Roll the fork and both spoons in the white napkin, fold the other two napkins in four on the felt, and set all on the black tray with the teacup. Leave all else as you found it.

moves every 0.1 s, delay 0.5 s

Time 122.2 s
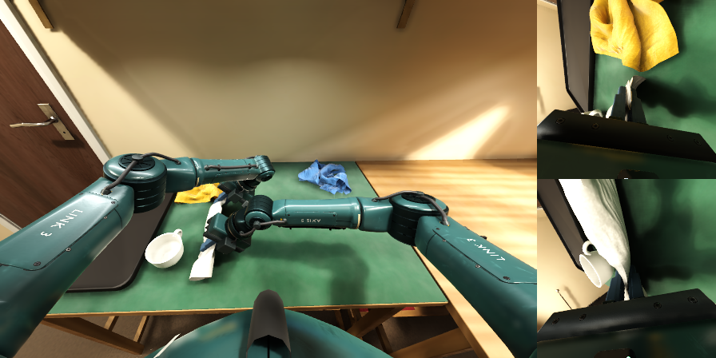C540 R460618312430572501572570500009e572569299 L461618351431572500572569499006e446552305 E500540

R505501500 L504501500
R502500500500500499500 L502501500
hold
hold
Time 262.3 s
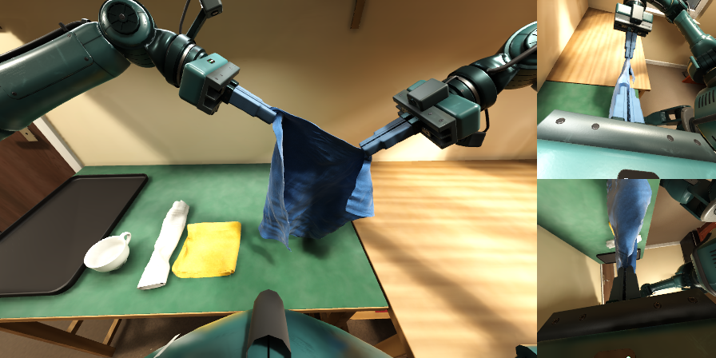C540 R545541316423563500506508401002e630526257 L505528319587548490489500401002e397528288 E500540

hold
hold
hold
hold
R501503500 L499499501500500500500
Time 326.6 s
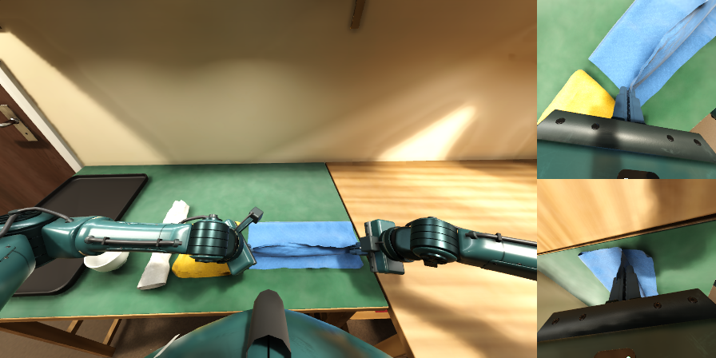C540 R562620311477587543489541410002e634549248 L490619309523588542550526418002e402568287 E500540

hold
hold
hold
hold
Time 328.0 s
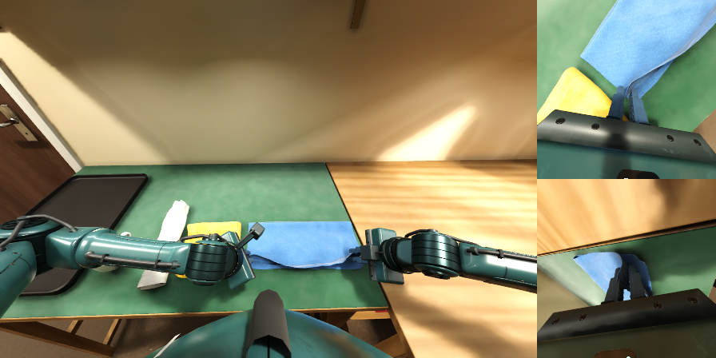C540 R562622310477586545488543411011e634549247 L490622307523586545547531417011e402570286 E500540

R500498496 L500498497
R500498493 L500498495
R500497491 L500498493
R500496489 L500497492
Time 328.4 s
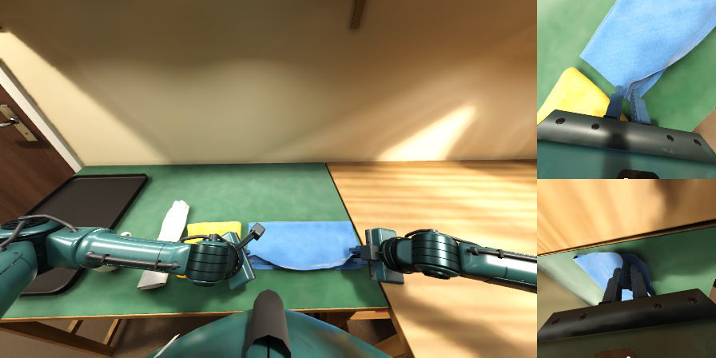C540 R562622309477586545488543411016e634549247 L490622307523586545547531417016e402570286 E500540

R500495489 L500496491
R500495490 L500496491
R500495490 L500496492
R500496492 L500496493
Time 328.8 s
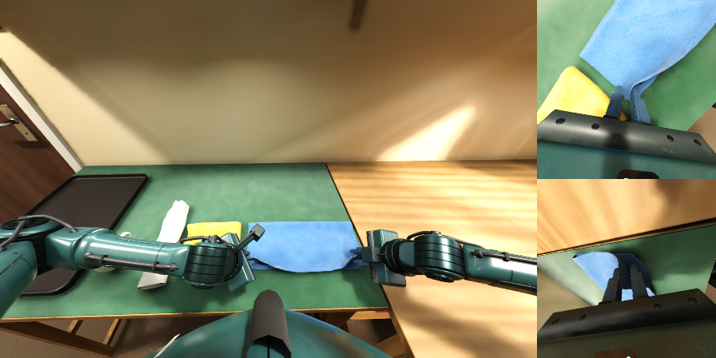C540 R562621307477586545488543411016e635548245 L490621305523586545547531417016e402570286 E500540

R500495494 L500495495
R500494497500499500500 L499493496499499500500
R501494499499497499506 L497491497498498500506
R502493499498494497500 L493489497496496500500
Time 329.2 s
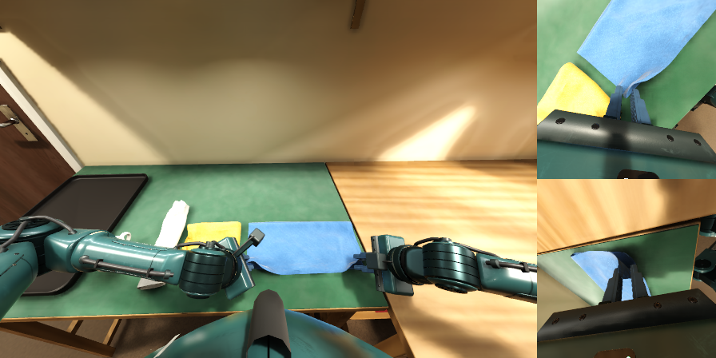C540 R562619303477586545488543411016e636547241 L490620301523586545547531417016e403571286 E500540

R503492499498491496500 L489486498494494499500
R504491500497489496500 L487484498492492498500
R505490500497487495506 L485482498491491498506
R505490499497486494500 L484481498490490497500
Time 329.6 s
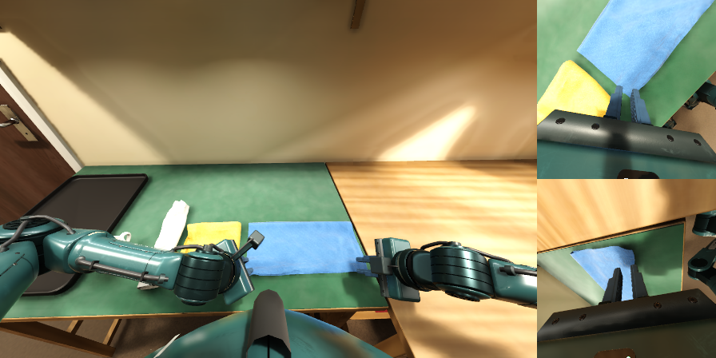C540 R562617300477587544490543410017e636546239 L489616299523587544548530417016e403570286 E500540

R506490499497485494500 L482481498490489496500
R506490500497485493500 L482481499490489496500
R505490500497485493506 L482481499490489496506
R505491499498486493500 L483482498491489495500
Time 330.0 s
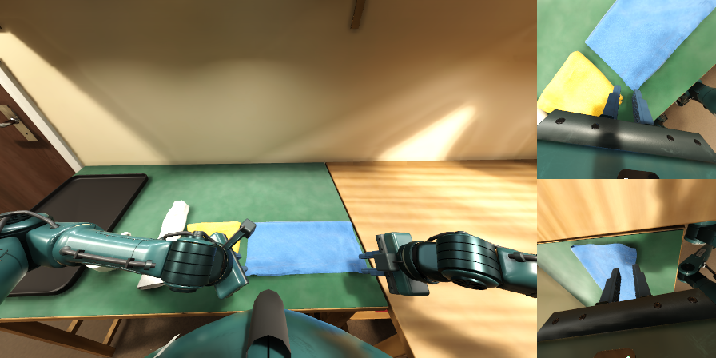C540 R563613300476589538505540408026e636544238 L485611298520590538556521420026e398565285 E500540

R505492500499487494500 L485483498492490495500
R504493500499489495500 L487486499493491495500
R504494500499491495506 L489489500494492496506
R502496500499494496500 L492492500496495497500
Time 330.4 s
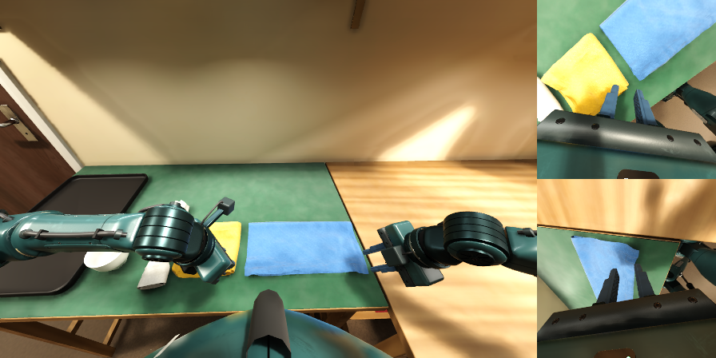C540 R566609300478593528529534411032e636543239 L477602297520594527569506428032e390558280 E500540

R501498500499496498500 L495495500498497498500
R501499500500498499500 L497497500
hold
hold
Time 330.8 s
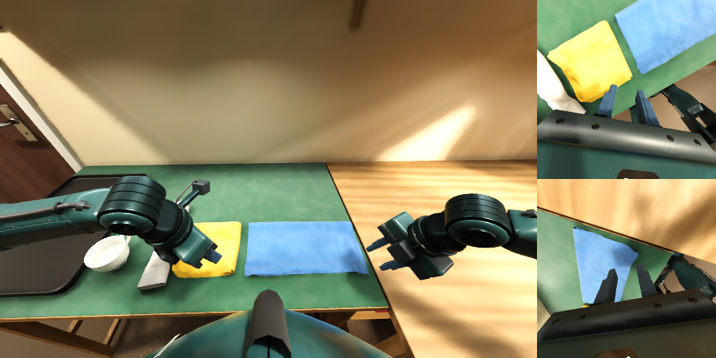C540 R568605299482596522550528418040e636543241 L470594296524595518580491440040e383554273 E500540

L500501500
hold
hold
R500501501500498500500 L499500500499499500500
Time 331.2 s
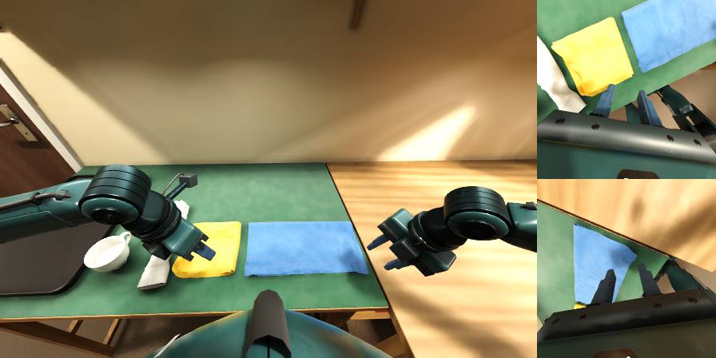C540 R568604299483596521553527420040e636543241 L468593296526595517581488443040e382553271 E500540

R500501503499496500500 L498500501
R499502505498494499500 L495499503499498500500
R499503507498491498500 L493498503499497501500
R499503508498488498500 L492498504499496501500
R499504510498485497500e495500518 L490498505498496501500
R499505512497484497500 L488498505497495501500
